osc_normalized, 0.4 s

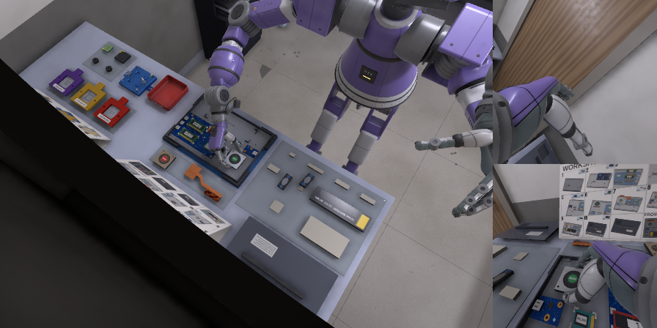R 444 -249 24, 0 64 -77, 100 0 1, 36, tips 16 12 124, 15 81 125, 7 44 63, -10 42 56. L 487 247 576, 79 -56 -24, -56 -82 5, 96, tips 15 12 123, 21 -106 124, 4 -106 125, -13 -107 122. Base. Camera 848 133 1089, -35 -28 -90, -58 81 -3

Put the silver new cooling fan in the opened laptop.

[0.008, -0.001, 0.072, 0.000, 0.000, 0.000, 0.16, 0.002, -0.035, 0.001, -0.002, 0.040, 0.001, 0.000, 0.000, 0.000, 0.000, 0.000, 0.000, 0.000, 0.000, 0.000, 0.000, 0.000, 0.000, -1.00, 0.000, 0.000, 0.000, 0.000, 0.000, 0.000, 0.000, 0.000, 0.000, 0.000, 0.000, 0.000, 0.000, 0.000, 0.000]
